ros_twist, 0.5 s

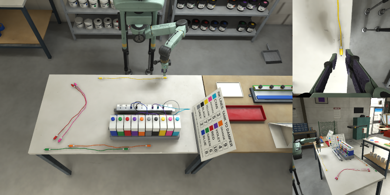R 569 198 82, 1 8 -100, -100 3 0, 24. Base. Camera 1596 -20 1434, -51 4 -86, 3 100 3

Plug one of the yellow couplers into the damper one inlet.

twist: {linear: {x: 0.003, y: -0.009, z: -0.110}, angular: {x: 0.00, y: 0.01, z: 0.02}}
gripper: {position: 0.024}
cmd_vel: {linear: {x: 0.000, y: 0.000}, angular: {z: 0.000}}
